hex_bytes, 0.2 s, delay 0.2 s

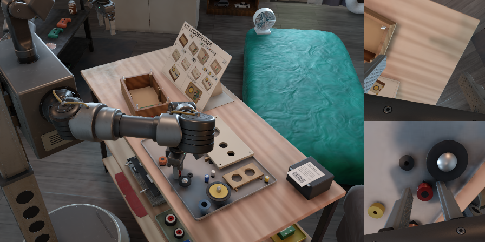R -7 1065 978, 0 100 0, -31 0 -95, 37. L -346 789 1635, 0 100 0, -58 0 81, 110. Base. Camera 1892, 0 64 77, 100 -1 0

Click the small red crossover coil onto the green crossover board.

8028007FB800800800FFF800800800800800800000800800800
